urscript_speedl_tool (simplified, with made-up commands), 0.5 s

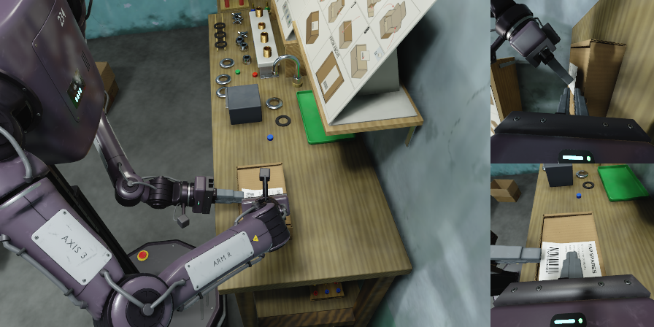R -12 832 560, -2 70 72, 100 -3 6, 0. L -81 828 566, 97 24 5, -24 97 -1, 8. Base. Camera 916, -6 77 63, 100 8 0

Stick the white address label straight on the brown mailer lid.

right: speedl(in_tool([0.000, 0.000, 0.001, 0.00, 0.00, 0.00]), a=5)
right: rq_move(254)
left: speedl(in_tool([-0.102, 0.007, 0.004, 0.00, 0.00, 0.00]), a=5)
left: rq_move(234)
set_base([0.000, 0.000, 0.000])
